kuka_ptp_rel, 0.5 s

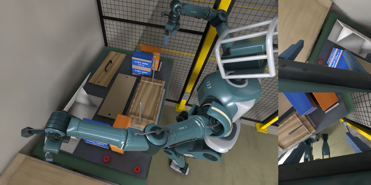R joints 125 38 -101 82 -64 105 -136, 480 -216 362, 0 0 -100, 0 -100 0, 110. L joints 131 57 -125 33 -78 83 3, 512 676 363, 38 20 -91, 52 -85 3, 110. Torso joints 368. Base. Camera 122 677 985, 34 -51 -79, -82 -57 1

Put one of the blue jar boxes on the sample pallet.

R: PTP_REL {A1 -0.03, A2 0.01, A3 -0.01, A4 -0.04, A5 -0.02, A6 -0.01, A7 -0.05}
SET_base({forward 17.6, left -30.8, turn_left 14.39})
